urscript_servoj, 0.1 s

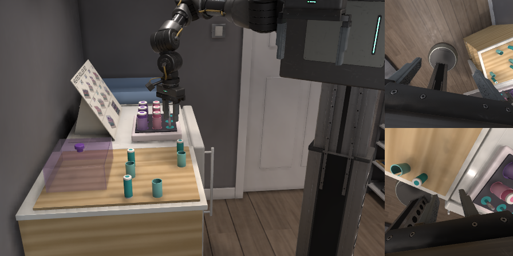R joints 81 113 -112 125 -63 -14 110, 150 -578 143, 0 0 -100, -22 -98 0, 43. L joints 145 -5 -125 97 -42 50 -163, 457 -7 480, 0 0 -100, 0 -100 0, 110. Torso joints 893. Base. Camera 1235 196 622, -79 -49 -37, -53 85 0
servoj([1.4123, 1.9786, -1.9474, 2.1879, -1.0949, -0.2438, 1.9265]) # right
rq_move(156) # right
servoj([2.5355, -0.0881, -2.1809, 1.6924, -0.7244, 0.8730, -2.8481]) # left
rq_move(0) # left
set_torso([0.893])
set_base([0.000, 0.000, 0.0000])

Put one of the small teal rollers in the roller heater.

servoj([1.4153, 1.8361, -1.9957, 2.2875, -1.0867, -0.3324, 2.1460]) # right
servoj([2.5349, -0.0892, -2.1824, 1.6884, -0.7244, 0.8754, -2.8504]) # left
set_base([0.000, 0.000, 0.0002])
